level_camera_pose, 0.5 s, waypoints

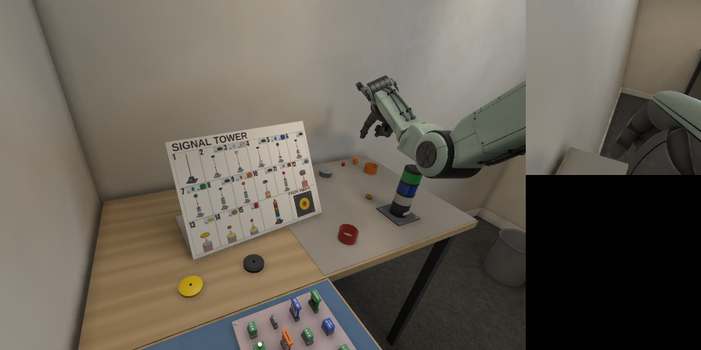R 450 351 975, -14 90 41, 95 0 33, 31, tips 19 22 149, 20 91 150, 8 52 90, -13 48 80. Base. Camera 515, 2 50 87, 100 -4 0
R612588494486590541595500533031t500500500i500500500m500500500r500500500 B500500500

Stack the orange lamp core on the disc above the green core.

R612595500489591540596500527031m500500501
